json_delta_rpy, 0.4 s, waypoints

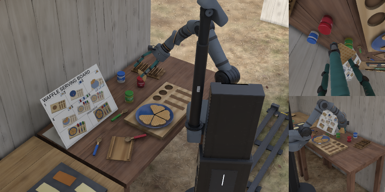R 445 465 161, -13 68 -72, -39 -70 -59, 83. Base. Camera -1511 322 1468, 79 5 -61, 7 -100 0

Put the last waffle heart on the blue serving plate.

{"arm": {"position": {"x": -149.0, "y": -16.2, "z": -34.2}, "rotation": {"roll": -20.3, "pitch": -4.3, "yaw": 17.2}, "grip": 0.64}}
